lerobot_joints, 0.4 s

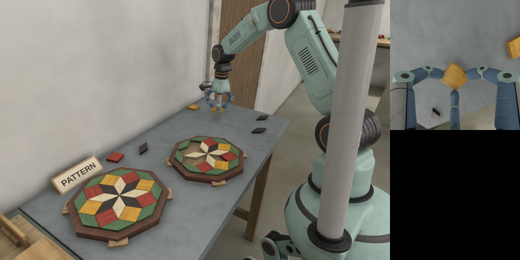R joints 12 27 92 3 51 36, 505 -110 53, 1 0 -100, 65 -76 1, 47, tips 0 -31 134, 27 15 133, -28 15 133. Torso joints 216. Base. Camera -164 699 525, 62 -61 -49, -69 -72 3
{"j1.pos": 12.0, "j2.pos": 26.8, "j3.pos": 91.5, "j4.pos": 2.6, "j5.pos": 51.1, "j6.pos": 35.9, "grip.pos": 33, "thumb_x.pos": 0.0, "thumb_y.pos": -31.4, "thumb_z.pos": 134.0, "index_x.pos": 27.3, "index_y.pos": 14.9, "index_z.pos": 132.6, "middle_x.pos": -27.7, "middle_y.pos": 15.2, "middle_z.pos": 132.8, "t1.pos": 216.4, "forward.pos": 0.0, "left.pos": 0.0, "turn_left.pos": 0.0}

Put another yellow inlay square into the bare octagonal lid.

{"j1.pos": 0.9, "j2.pos": 19.5, "j3.pos": 104.1, "j4.pos": 0.2, "j5.pos": 46.2, "j6.pos": 45.0, "grip.pos": 23, "thumb_x.pos": 0.0, "thumb_y.pos": -28.9, "thumb_z.pos": 133.0, "index_x.pos": 22.6, "index_y.pos": 12.7, "index_z.pos": 130.5, "middle_x.pos": -23.6, "middle_y.pos": 13.3, "middle_z.pos": 131.4, "t1.pos": 216.4, "forward.pos": 0.0, "left.pos": 0.0, "turn_left.pos": 0.0}
